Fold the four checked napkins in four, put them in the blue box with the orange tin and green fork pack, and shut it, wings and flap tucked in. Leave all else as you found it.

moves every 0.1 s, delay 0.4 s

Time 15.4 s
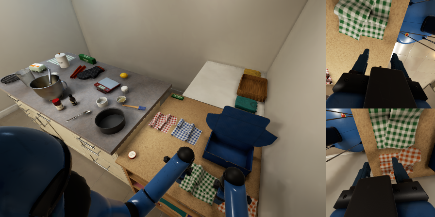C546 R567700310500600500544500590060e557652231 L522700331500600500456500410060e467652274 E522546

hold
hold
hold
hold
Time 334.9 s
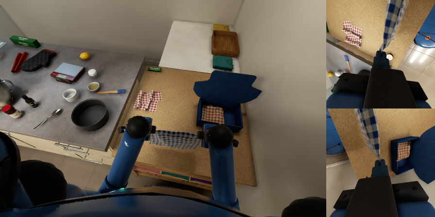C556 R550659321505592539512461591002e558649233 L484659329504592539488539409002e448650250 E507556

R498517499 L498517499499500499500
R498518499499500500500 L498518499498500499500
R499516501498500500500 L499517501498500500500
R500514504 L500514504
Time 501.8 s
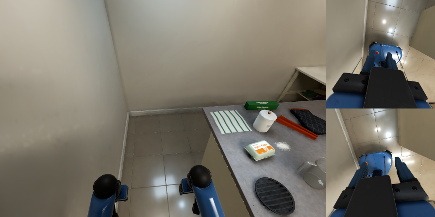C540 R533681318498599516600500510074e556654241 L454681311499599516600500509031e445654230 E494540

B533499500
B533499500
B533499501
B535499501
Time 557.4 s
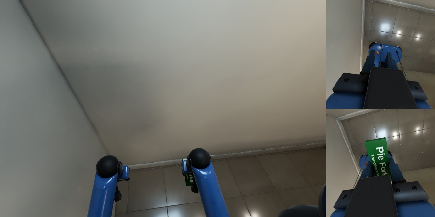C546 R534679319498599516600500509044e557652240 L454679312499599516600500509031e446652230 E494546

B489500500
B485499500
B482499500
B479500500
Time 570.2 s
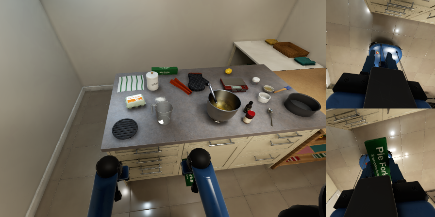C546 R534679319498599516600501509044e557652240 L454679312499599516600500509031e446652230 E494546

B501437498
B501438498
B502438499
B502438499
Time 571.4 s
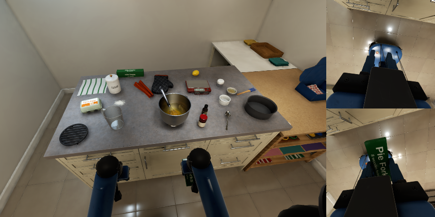C546 R534679319498599516600501509044e557652240 L453679312499599516600500509031e446652230 E494546

B501449498
B501450498
B501451499
B501453499
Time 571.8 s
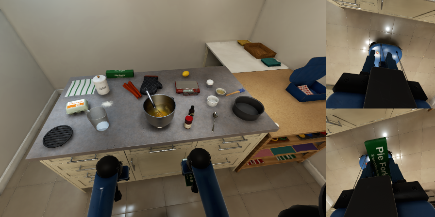C546 R534679319498599516600501509044e557652240 L453679312499599516600500509031e446652230 E494546

B501456499
B501458499
B501460499
B501463499
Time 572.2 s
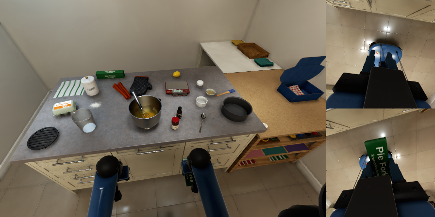C546 R534679319498599516600501509044e557652239 L453679312499599516600500509031e446652229 E494546

B501466500
B501467500
B501470499
B501473499
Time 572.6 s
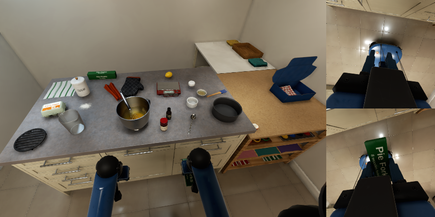C546 R534679319498599516600501509044e557652239 L453679312499599516600500509031e445652229 E494546

B501475499
B500477499
B500480500
B501484500
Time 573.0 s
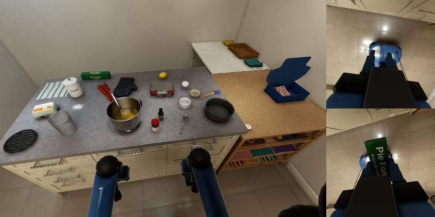C546 R534679319498599516600501509044e557652239 L453679312499599516600500509031e445652230 E494546

B501487500
B500489500
B500492500
B500495499
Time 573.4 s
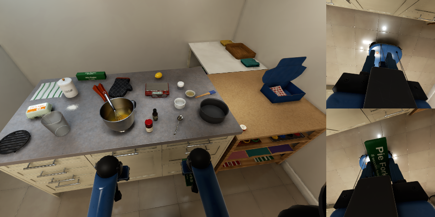C546 R534679319498599516600501509044e556652240 L453679312499599516600500509031e445652230 E494546

hold
B500498500
B501495501
B501492501
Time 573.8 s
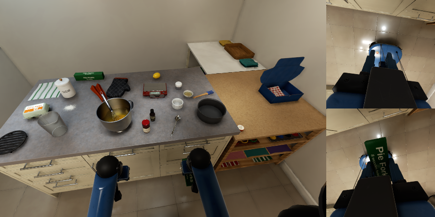C546 R534679319498599516600501509044e557652239 L453679312499599516600500509031e446652229 E494546

B501488500
B501484500
B502480500
B503477500
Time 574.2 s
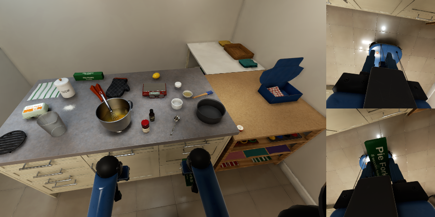C546 R534679319498599516600500509044e558652240 L454679312499599516600499509031e447652230 E494546

B503474501
B503471501
B503467501
B504464501
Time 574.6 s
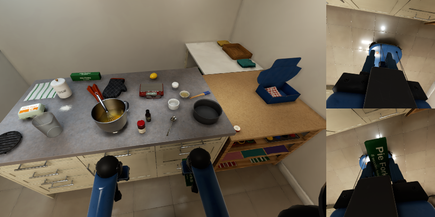C546 R534679319498599516600500509044e557652240 L454679312499599516600500509031e446652230 E494546

B504461501
B504458501
B505455501
B505453501
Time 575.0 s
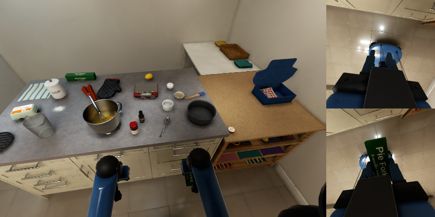C546 R534679319498599516600500509044e558652240 L454679312499599516600500509031e447652230 E494546

B505451501
B506448501
B506445501
B506444501
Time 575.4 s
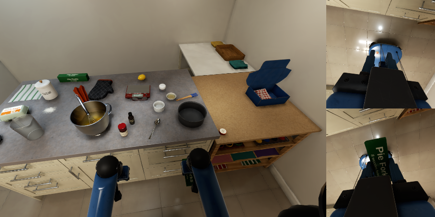C546 R534679319498599516600500509044e557652240 L454679312499599516600500509031e446652230 E494546

B506442501
B506440502
B506439502
B507438501
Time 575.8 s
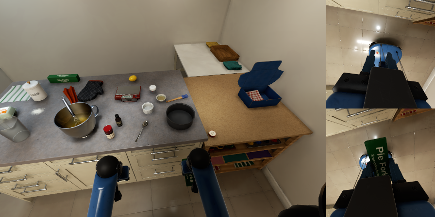C546 R534679319498599516600500509044e557652239 L454679312499599516600500509031e446652230 E494546

B507437501
B507436502
B507436502
B507435501
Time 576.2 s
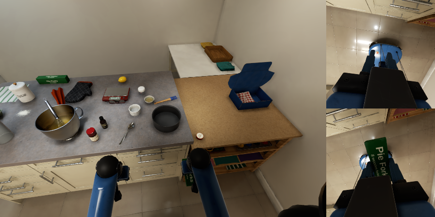C546 R534679319498599516600501509044e557652240 L454679312499599516600500509031e446652230 E494546

B507434501
B507435502
B507435502
B506436501
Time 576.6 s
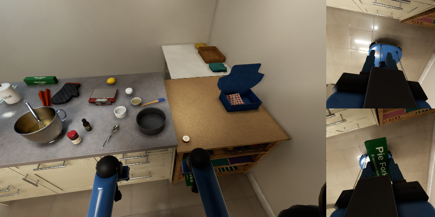C546 R534679319498599516600501509044e557652239 L454679312499599516600500509031e446652229 E494546

B506436501
B507437502
B507439502
B506441501
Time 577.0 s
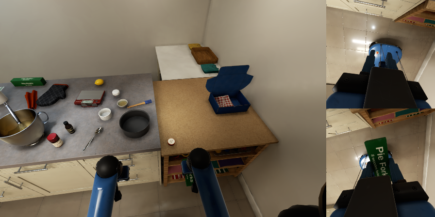C546 R534679319498599516600501509044e557652239 L453679312499599516600500509031e446652229 E494546

B506441501
B506443501
B506445501
B506447501
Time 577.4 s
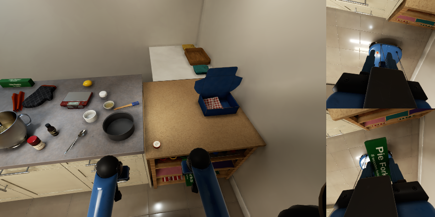C546 R534679319498599516600501509044e557652239 L453679312499599516600500509031e446652229 E494546

B506449501
B505452501
B505455502
B504457501
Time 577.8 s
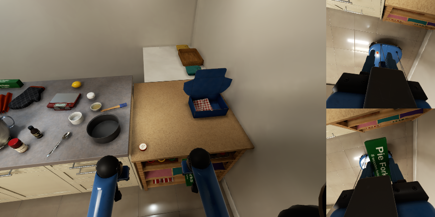C546 R534679319498599516600501509044e557652240 L453679312499599516600500509031e445652230 E494546

B504460501
B504463501
B504466501
B503469501
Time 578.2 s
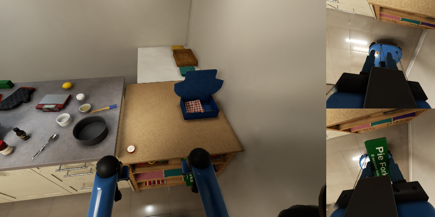C546 R534679319498599516600501509044e557652239 L453679312499599516600500509031e446652229 E494546

B503473500
B502476500
B502480501
B502483501
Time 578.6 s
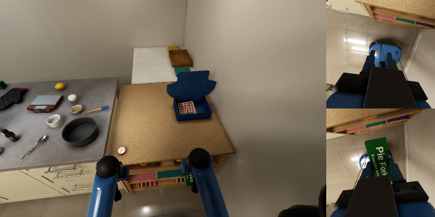C546 R534679319498599516600501509044e557652239 L453679312499599516600500509031e445652229 E494546

B502487500
B501490500
B500494500
hold
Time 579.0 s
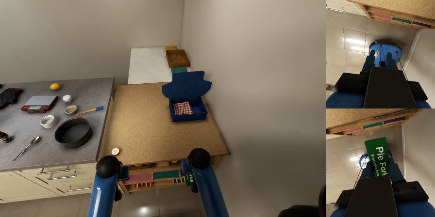C546 R534679319498599516600501509044e557652240 L453679312499599516600500509031e445652230 E494546

hold
hold
hold
hold
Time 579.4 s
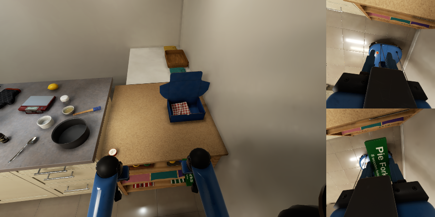C546 R533679319498599516600501509044e556652239 L453679312499599516600500509031e445652229 E494546

hold
hold
hold
hold
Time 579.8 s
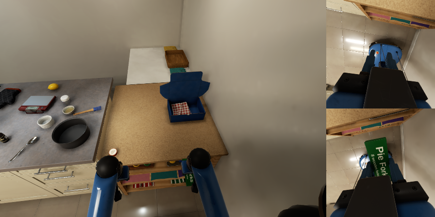C546 R534679319498599516600500509044e557652240 L454679312499599516600500509031e446652230 E494546

hold
B503497501
B508493502
B514487503
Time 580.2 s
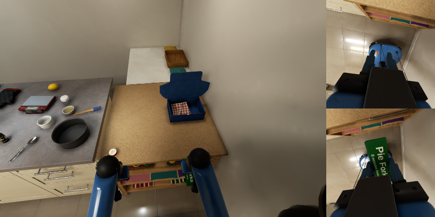C546 R534679319498599516600501509044e557652240 L453679312499599516600500509031e446652230 E494546

B520482503
B525478504
B530474506
B533471507
